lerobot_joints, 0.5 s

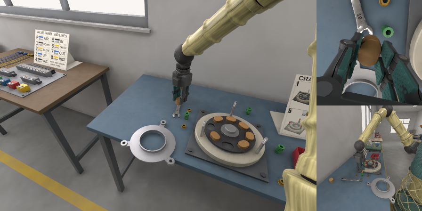R joints 145 22 9 104 -34 -47 -98, 734 -314 135, 0 -1 -100, -89 -46 0, 32. Torso joints 568. Base. Camera 133 -25 608, 75 -22 -62, -28 -96 0
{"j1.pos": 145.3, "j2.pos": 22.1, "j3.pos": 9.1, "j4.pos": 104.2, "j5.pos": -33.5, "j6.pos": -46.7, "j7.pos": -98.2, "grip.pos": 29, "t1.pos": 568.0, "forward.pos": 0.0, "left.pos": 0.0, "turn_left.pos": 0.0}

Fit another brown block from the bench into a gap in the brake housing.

{"j1.pos": 156.2, "j2.pos": 31.1, "j3.pos": 1.4, "j4.pos": 117.4, "j5.pos": -43.5, "j6.pos": -45.5, "j7.pos": -111.2, "grip.pos": 0, "t1.pos": 568.0, "forward.pos": 0.2, "left.pos": 0.0, "turn_left.pos": 0.0}
